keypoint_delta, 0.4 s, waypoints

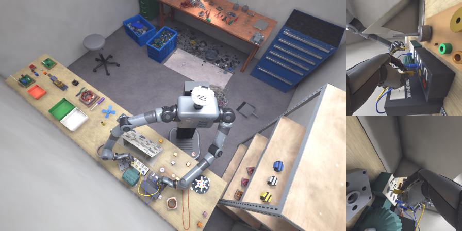R -325 1419 228, 54 61 -59, 74 -1 67, 0, tips 23 40 123, 25 63 124, 6 40 64, -13 38 60. L -81 1423 51, -73 52 -44, 63 26 -73, 0, tips 26 -54 117, 26 -75 125, 6 -40 65, -13 -37 59. Base. Camera 1517, 2 90 43, 100 -2 0

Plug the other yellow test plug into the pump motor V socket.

R500507501501499499501499499t502519492i499484494m500500500r500500500 L500507500t502478485i498526493m500500500r500500500 B500500500
